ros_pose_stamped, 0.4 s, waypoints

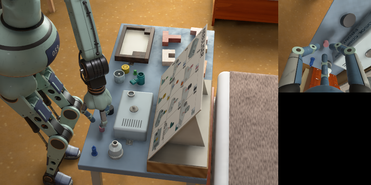R 341 -326 61, -1 1 -100, 100 9 -1, 30, tips 0 -23 147, 20 11 146, -20 11 146. Base. Camera 690 -1359 1237, -14 71 -69, 98 18 -1
pose: {position: {x: 0.3409, y: -0.3258, z: 0.0611}, orientation: {x: -0.673, y: -0.739, z: 0.000, w: 0.006}}
gripper: {position: 0.0299}
thumb: {thumb_x: 0.0000, thumb_y: -0.0233, thumb_z: 0.1465}
index: {index_x: 0.0197, index_y: 0.0114, index_z: 0.1463}
middle: {middle_x: -0.0197, middle_y: 0.0114, middle_z: 0.1463}
base: {forward: 0.0000, left: 0.0000, turn_left: 0.000}

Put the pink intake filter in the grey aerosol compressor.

pose: {position: {x: 0.3453, y: -0.3237, z: 0.0247}, orientation: {x: -0.673, y: -0.739, z: 0.000, w: 0.006}}
gripper: {position: 0.0236}
thumb: {thumb_x: 0.0000, thumb_y: -0.0183, thumb_z: 0.1465}
index: {index_x: 0.0157, index_y: 0.0094, index_z: 0.1463}
middle: {middle_x: -0.0158, middle_y: 0.0094, middle_z: 0.1463}
